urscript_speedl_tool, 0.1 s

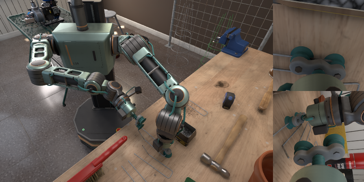R 19 529 370, 64 22 -74, 14 -98 -17, 40. L 102 624 314, 0 100 -1, 60 -1 -80, 40. Camera 614, 0 69 72, 100 0 0

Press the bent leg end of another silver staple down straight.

speedl(in_tool([0.000, 0.000, 0.000, 0.00, 0.00, 0.00]), a=5) # right
rq_move(0) # right
speedl(in_tool([-0.001, 0.000, 0.000, 0.00, 0.00, 0.00]), a=5) # left
rq_move(0) # left
